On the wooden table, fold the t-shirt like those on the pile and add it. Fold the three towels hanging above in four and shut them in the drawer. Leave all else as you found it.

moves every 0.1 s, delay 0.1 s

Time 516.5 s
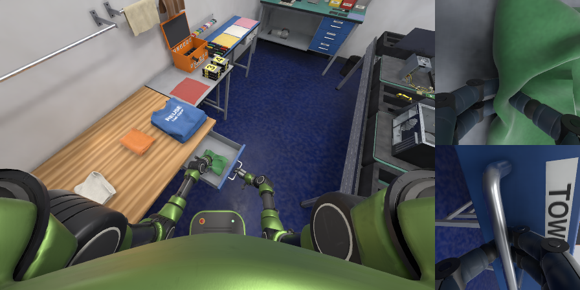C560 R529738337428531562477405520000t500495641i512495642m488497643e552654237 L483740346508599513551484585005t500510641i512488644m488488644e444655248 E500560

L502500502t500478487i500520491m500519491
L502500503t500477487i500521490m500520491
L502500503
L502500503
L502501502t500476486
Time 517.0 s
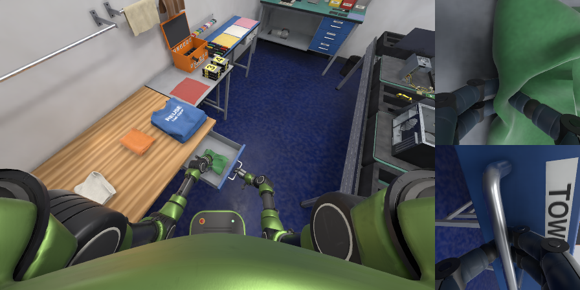C560 R529738337428531562477405520000t500495641i512495642m488497643e552654237 L484740347508599513551484585004t500509641i512488644m488488644e444655249 E500560

hold
hold
hold
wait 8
L501494500
L501486501
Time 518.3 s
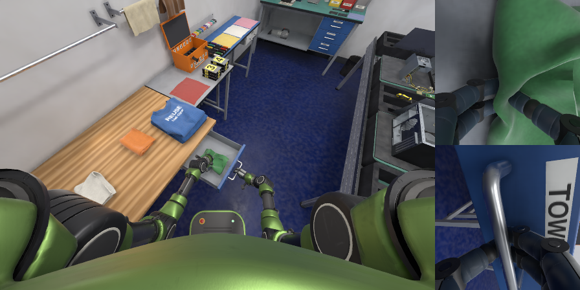C560 R529738337428531562477405520000t500495641i512495642m488497643e552654237 L484740348508599513551484585004t500509641i512488644m488488644e445654250 E500560

L503476503
L504468506500500499500
L506463508500500498500m500520491
L508461510
L510460512500500498500
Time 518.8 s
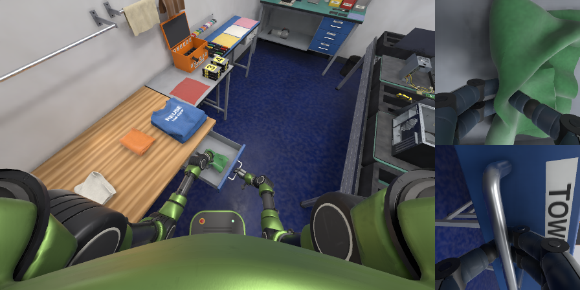C560 R529738337428531562477405520000t500495641i512495642m488497643e552654237 L485731350509599513551484585004t500509641i512488644m488489644e444655249 E500560

L511461513500501498500
L511461514
L510462515500501498500
L510462516
L510462517501500499500
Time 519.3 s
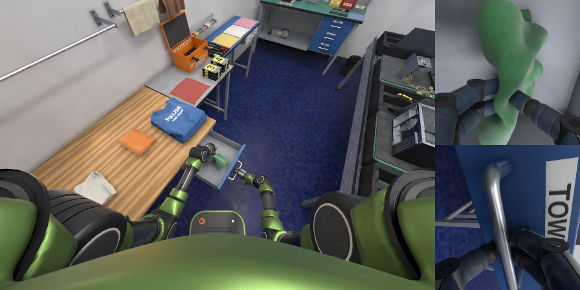C560 R529738337428531562477405520000t500495641i512495642m488497643e552654237 L489716355511598513551483584004t500510641i512488644m488489644e445654251 E500560

L511463517
L511463517501500499500
L512463518501500499500
L512464518501500499500
L513465520502500499500
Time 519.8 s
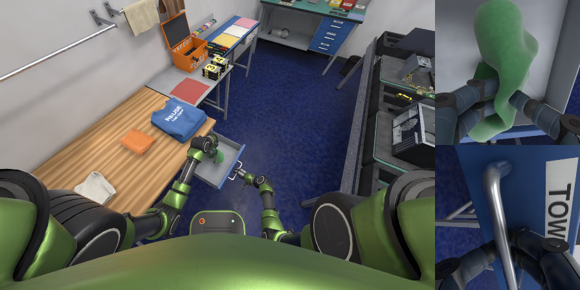C560 R529738337428531562477405520000t500495641i512495642m488497643e552654237 L494702362513598514551481584004t500510641i512488644m488489644e448654257 E500560

L514467521
L515469523
L516471525502500499500
L517473526502500499500
L517475528502500498500i500521490
